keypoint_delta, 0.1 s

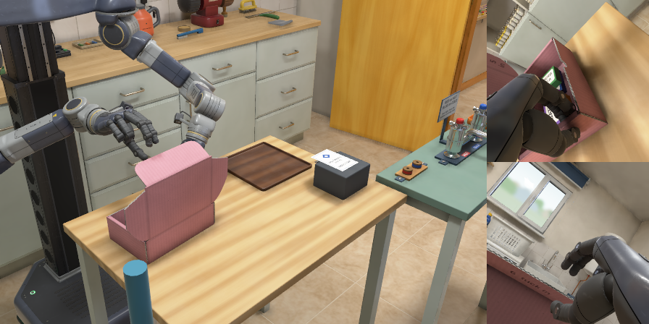R -210 490 953, 63 54 -56, 40 -84 -36, 45, tips 15 18 124, 24 78 125, 7 77 125, -10 41 63, -22 40 56. L -158 685 1088, 7 98 -18, 67 9 74, 4, tips 15 -34 124, 24 -54 126, 6 -54 125, -10 -42 56, -22 -42 51. Base. Camera 741, 0 48 88, 100 -1 0

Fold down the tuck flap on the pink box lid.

R477477497499509517501522514t500499500i499499500m500500500r500500502l500500501 L500500500497499496503500503t502482494i497511495m500508495r500500501l501501501 B500500500
